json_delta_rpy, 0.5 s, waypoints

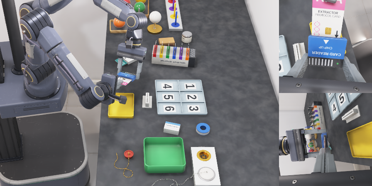R 367 -378 167, 57 71 -42, -21 -36 -91, 0. L 421 -282 123, -21 -37 -91, -87 50 0, 70. Camera 136 -1720 1380, 17 71 -68, 98 -21 2

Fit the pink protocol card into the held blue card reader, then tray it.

{"right": {"position": {"x": 7.1, "y": 12.8, "z": -7.3}, "rotation": {"roll": 0.5, "pitch": 0.2, "yaw": -0.5}}, "left": {"position": {"x": 0.2, "y": 0.0, "z": 0.3}, "rotation": {"roll": -0.1, "pitch": 0.0, "yaw": 0.0}, "grip": 0.54}}
